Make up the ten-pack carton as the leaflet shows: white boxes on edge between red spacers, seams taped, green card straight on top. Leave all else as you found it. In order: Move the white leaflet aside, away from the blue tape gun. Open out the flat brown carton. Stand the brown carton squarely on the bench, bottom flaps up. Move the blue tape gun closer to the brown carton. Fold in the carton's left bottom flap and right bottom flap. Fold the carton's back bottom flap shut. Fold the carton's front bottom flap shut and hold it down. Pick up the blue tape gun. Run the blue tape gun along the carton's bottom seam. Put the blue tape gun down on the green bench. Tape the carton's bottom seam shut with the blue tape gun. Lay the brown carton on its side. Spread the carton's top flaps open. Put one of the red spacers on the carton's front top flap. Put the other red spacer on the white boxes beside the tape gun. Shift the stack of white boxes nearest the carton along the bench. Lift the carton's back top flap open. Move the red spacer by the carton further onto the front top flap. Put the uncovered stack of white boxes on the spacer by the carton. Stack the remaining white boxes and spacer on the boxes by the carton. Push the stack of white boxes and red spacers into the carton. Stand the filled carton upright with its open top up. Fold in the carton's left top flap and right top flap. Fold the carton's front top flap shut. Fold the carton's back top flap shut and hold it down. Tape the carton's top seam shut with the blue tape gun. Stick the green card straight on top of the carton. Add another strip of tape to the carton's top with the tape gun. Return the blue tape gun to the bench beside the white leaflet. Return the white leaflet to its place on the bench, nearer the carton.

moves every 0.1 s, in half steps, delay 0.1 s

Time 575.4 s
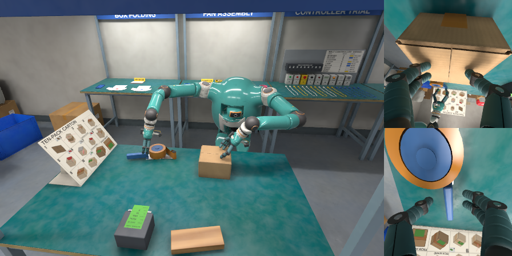C527 R423669515475597496513500401056t500462645i512536647m488536647e448603590 L538658485444581515484507402065t500542645i512460646m488459646e640617502

hold
Li500498501
R500504497
hold
Lt500505500
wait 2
R492524494500498500500
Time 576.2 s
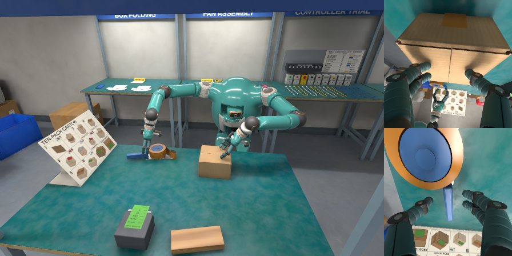C527 R423669514475597496513500401056t500462645i512536647m488536647e448603590 L538658485443581515484507402065t500542646i512460647m488459646e640617502

R484548493500496500500 Li500497500
R484558496
R486552497
R492530497
R497510497 Li500497501
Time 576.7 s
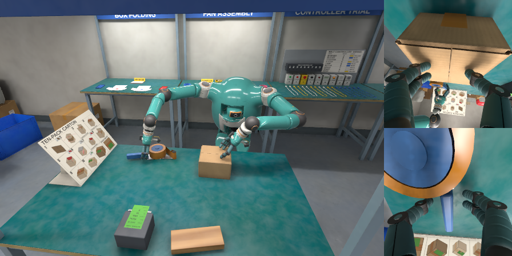C527 R420680514475597496515500401056t500462645i512536647m488536647e449609588 L538658485443581515484507402065t500542645i512459646m488459646e640617502

hold
Rt500504500i500495500m500496500
Rt500505500m500495500 Lt500506500
Rt500505500i500494500m500495500
Rt500505500i500494499m500495500 Li500496501
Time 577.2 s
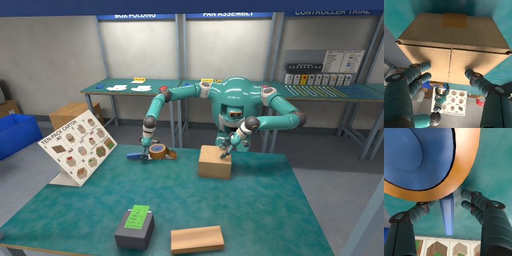C527 R420681514475597496515499401048t500467645i512531647m488533647e449609588 L538658485443581515484507402066t500542645i512460646m488459646e640617502

Rt500505500i500494499m500495500
Rt500505500i500494500m500495500
Rt500505500i500495500m500495500
Rt500505500i500495500m500495500 Lt500506501
Rt500505500i500495500m500495500
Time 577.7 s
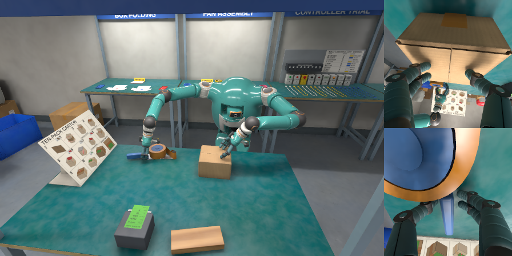C527 R420681514475597496515499401034t500474645i512524647m488526647e449609588 L538658485443581515484507402066t500542645i512459647m488459646e640617502

Rt500505500i500495500m500495500
Rt500505500i500495500m500495500
Rt500505500i500495500m500495500 Li500495501
Rt500505500i500495500m500495500
Rt500499500i500495500m500495500
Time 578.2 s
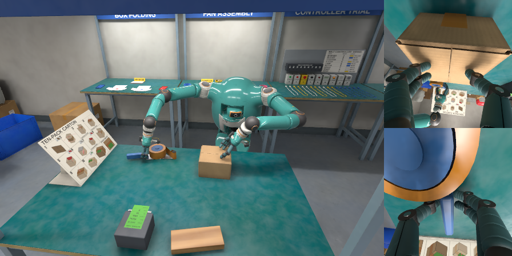C527 R420681514475597496515499401021t500480646i512517647m488519647e449609588 L538658485443581515484507402066t500542646i512460647m488459646e640617502

Rt500499500i500499500m500495500
Rm500495500 Lt500505500
Rt500506499i500496499m500497499
Rt500515495i500489496m500491496 Li500495500
Rt500523490i500482493m500484493
Rt500524488i500480491m500482491
Rt500524489m500481492
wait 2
R503480497483490514500e481472541
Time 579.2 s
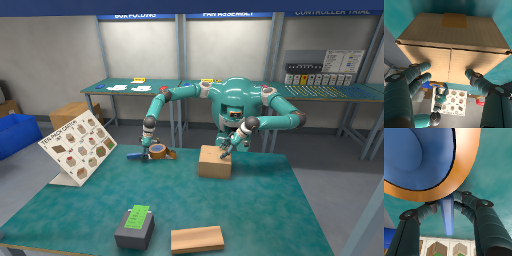C527 R420681514475597496515499401016t500482645i512515646m488515646e449609588 L538658485443581515484507402066t500542645i512459646m488459646e640617502

R506458494464482527500
R510444499459480529500
R513446501459478529500
R514446506459476529500 Li500495501
R514446509460478528500
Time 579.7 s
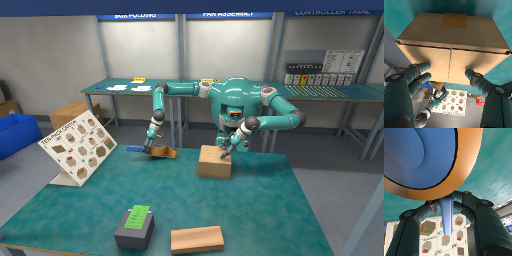C527 R422668513456580459534473410016t500481645i512515646m488514646e442601606 L538658485443581515484507402066t500542645i512459646m488459646e640617502

R517450511460478528500
R518452513460476531500 Lt500505501
R520454517460478531500
R520456520460478531500
R520456523460478531500 Li500496501
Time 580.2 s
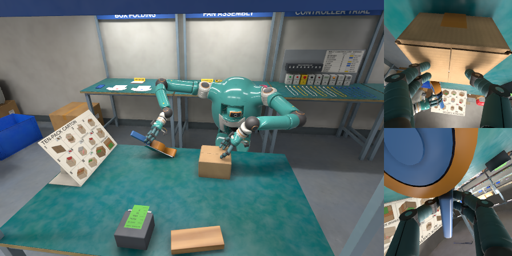C527 R427654516451544425561456434016t500481645i512515646m488514646e440599625 L538658485443581515484507402066t500542646i512458647m488459646e640617502

R521454524459478529500
R522448526457476531500
R522446528459476532500
R522448531459478529500
R522458526460478525500
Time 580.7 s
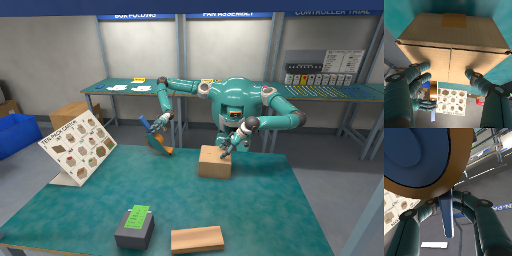C527 R433640524463497407585458468016t500481645i512514646m488514646e440598637 L538658485443581515484507402066t500542646i512459647m488459646e640617502

R527484499467484504500
R536512468476490479500e490542456
R540532441483496457500e491556433 Lt500504500
R541546425489498446500e495560424
R543552421492498441500
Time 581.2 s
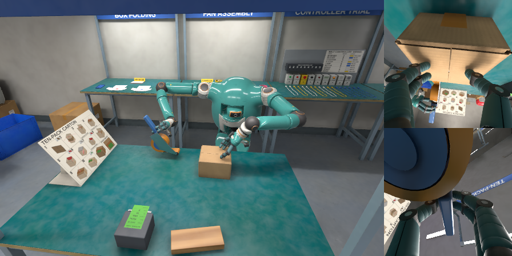C527 R444643516468479408575435489016t500481645i512514646m488514646e439611625 L538658485443581515484507402066t500542646i512459647m488459646e640617502

R540548421492498441500 Li500497500
R541552422492498441500
R539548428490498445500t500525488i500483493m500483493
R524530456495500466500 L500516497
R509510486
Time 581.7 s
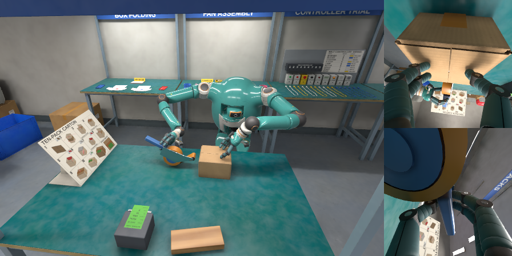C527 R453655497462489408536407496016t500481646i512513646m488514646e442626608 L538658485443581515484507402066t500542645i512458646m488459646e640617502

hold
R500498500501498499500 L500518497i500498501
hold
R499500499500500497500
hold
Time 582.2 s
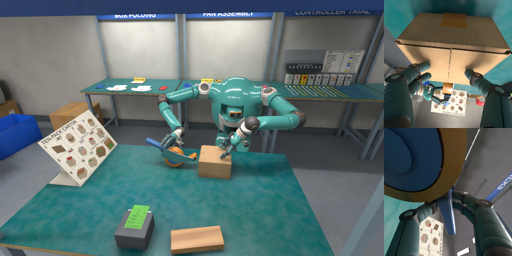C527 R453655497462490408536407496016t500481646i512513646m488514646e442626608 L538658485443581515484507402066t500542645i512458647m488459646e640617502

R501500499
R517504494500498500500
R530508490 Li500499500
R526508489499498496500
R510504490499500490500
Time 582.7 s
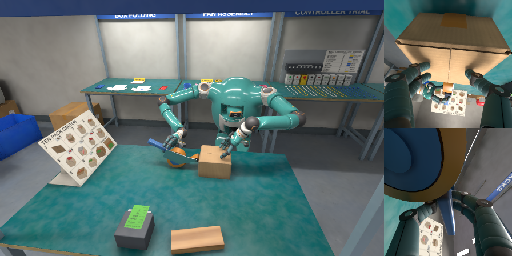C527 R458656496463490408536407496016t500481646i512513646m488514646e443628607 L538658485443581515484507402066t500542645i512458647m488459646e640617502

R499502493500500492500 Li500499501
Ri500485494
R503498497
R504498499 Li500500501
hold
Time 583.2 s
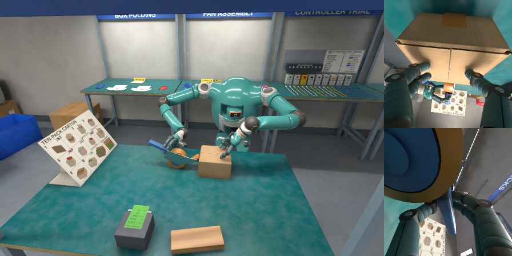C527 R458656495462491408533406496016t500480646i512513646m488514646e443629606 L538658485443581515484507402066t500542645i512458647m488459646e640617502

R504498499
R506490497500500494500
R504480496499500493500
R501474496499498493500
R501474496499498493500 L500516497
R503474497500500492500
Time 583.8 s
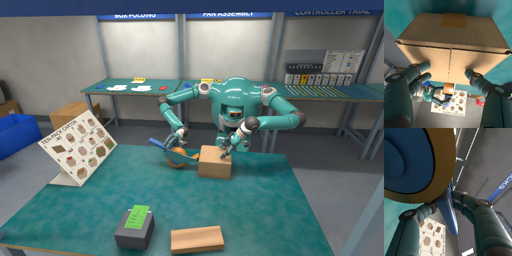C527 R458653495462491408531405497016t500480646i512512646m488514646e443627606 L538658485444581515484507402066t500542645i512458647m488459646e640617502

R503476497500500492500t500527487i500487495 Li500500501
R503484497
R504494499
L500518497i500501500
hold
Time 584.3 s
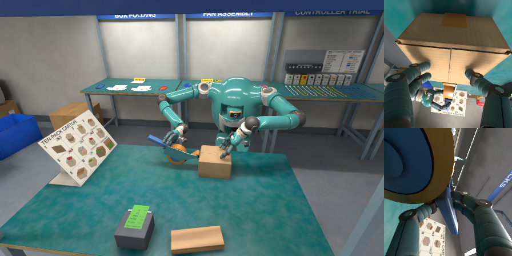C527 R458648495462492408528404497016t500480646i512512646m488515646e442625607 L538658485444581515484508402066t500542645i512459647m488459646e640617502

R504498499 L500516497t500504501
R508484500500498506500
R513470501501498516500 L500518497
R514464503503500520500
R516462504503500520500
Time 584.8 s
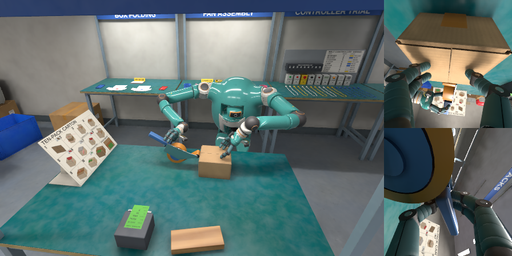C527 R459644495463490408537407496016t500480646i512512646m488515646e442623607 L538658485443581515484507402066t500542646i512459647m488459646e640617502

R520454503504500527500
R524444502505500537500e500468492
R531438497507500544500e500464489
R535438496507500547500e500470492 Lt500503500
R545440495507500547500e503476486
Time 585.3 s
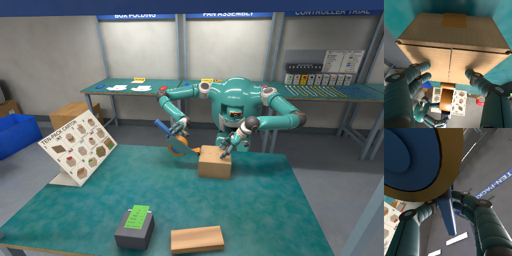C527 R467629496468482407566425491016t500480646i512513646m488514646e442616606 L538658485443581515484507401066t500542646i512459647m488459646e640617502

R555442490507500547500e506478477
R564442488507500550500e510474468
R565446489505500548500
R569456488507500547500
R569466488507500547500
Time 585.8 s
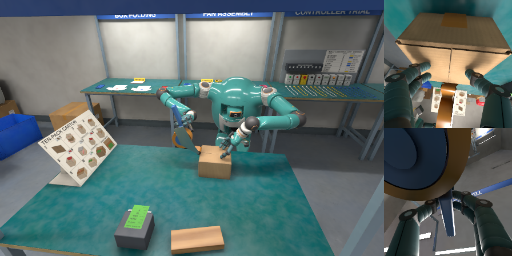C527 R483614494477475406592463488016t500481645i512514647m488515646e443610599 L538658485443581515484507402066t500542645i512459646m488459646e640617502

R565478489507500541500i500483493
R558486490505500534500e517484463
R552490490504500530500 Lt500502500
R545490492504500527500
R527496493503500517500
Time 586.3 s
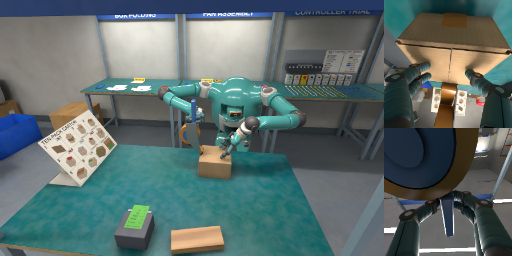C527 R500609492486473405599498486016t500482645i512515647m488515647e448606589 L538658485443581515484507402066t500542645i512459646m488459646e640617502

L500516497t500502501
Rt500524488i500481492m500481491 Li500501501
hold
L500518497
hold
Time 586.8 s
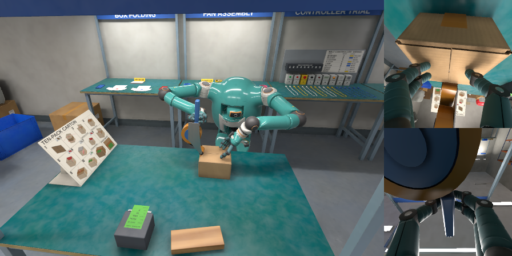C527 R503608491487473405599502486016t500482644i512515647m488515647e449606587 L538658485443581515484507402066t500542646i512459647m488459646e640617502

R507502501501500504500
R518506504501500510500
R521506504501500510500
R510506501
R501506499
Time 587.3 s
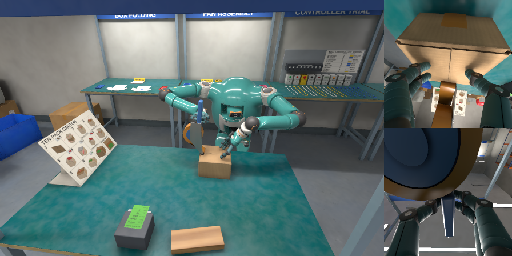C527 R506609493488473404599508486015t500483644i512515647m488515646e450606585 L538658485443581515484507402066t500542646i512459647m488459646e640617502

R499510499 Lt500502500i500501500
hold
R500510497
R509510494
R525510494
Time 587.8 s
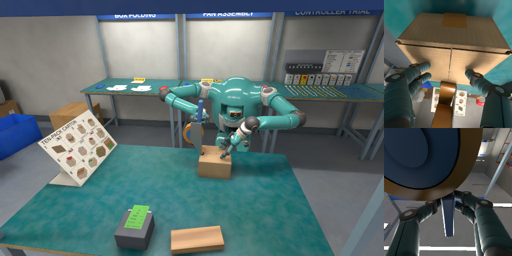C527 R506609493488472405599508486016t500482644i512515647m488515646e450607585 L538658485443581515484507402066t500542645i512459646m488459646e640617502

R538510493
R542510492t500523489
R540508492
R540508492
R533508493
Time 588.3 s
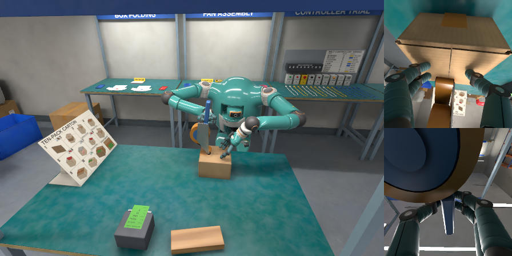C527 R517610491488473405599507486016t500482644i512515647m488515647e457610576 L538658485443581515484507402066t500542645i512459646m488459646e640617502

hold
hold
hold
L509480469501500501500t500507500i500495501m500494500
L520446441499498504500t500508500i500494501
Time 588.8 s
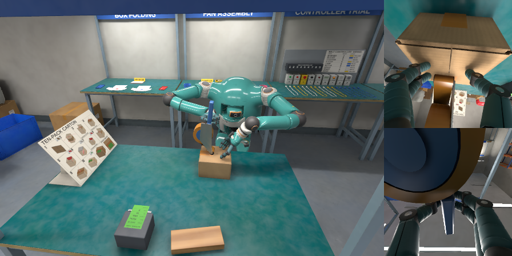C527 R519610491488473404599507486016t500482644i512515647m488515647e458611574 L538658485444581515484507402067t500542645i512459647m488459646e640617502

L533422420497498511500t500505500i500495500
R500506500i500480491 L547428411497500511500t500501500m500498500
L554430404496500513500t500499500
L556430403496498516500
R500506500501500501500 L556430406496498516500t500499500
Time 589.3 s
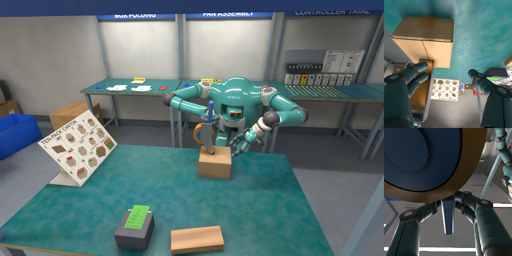C527 R519610491488473404599507486016t500482644i512515647m488515647e458611574 L550638461436576512485503401078t500548645i512453647m488454647e642611502

L551436413494498514500
L530462445497498508500
L509490483
hold
hold
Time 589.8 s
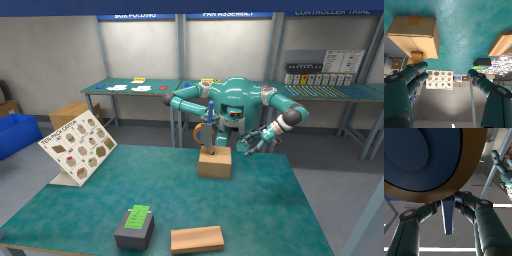C527 R519610491488473404599507486016t500482644i512515647m488515647e458610574 L559627446429570510486500401077t500548645i512453647m488454647e638605502

hold
Rt500522490m500480491
L499502499
hold
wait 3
R501508499501502501500
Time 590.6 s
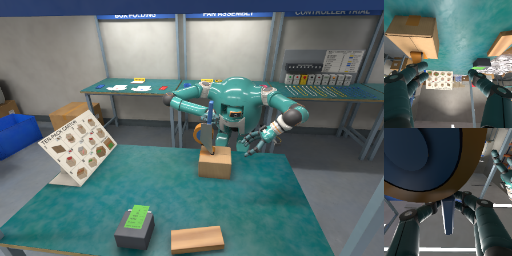C527 R519610491488473404599507486016t500482644i512515647m488515647e458610574 L558627446430570510486499401077t500548645i512453647m488454647e638605502

R513508496501504501500
R530508490
R540508486
R543508483
R543506483
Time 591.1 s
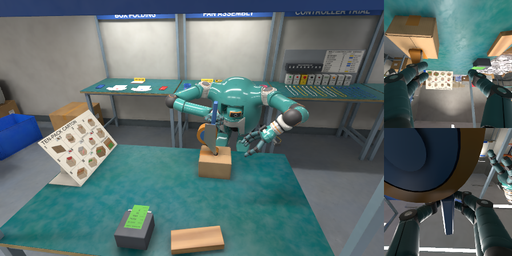C527 R526610488487473405598508484016t500482645i512515647m488515646e463612569 L558628446430570509486499401077t500548645i512453647m488454647e638605502

R544506485
R544506485
R544506485
R534506489
R517506494
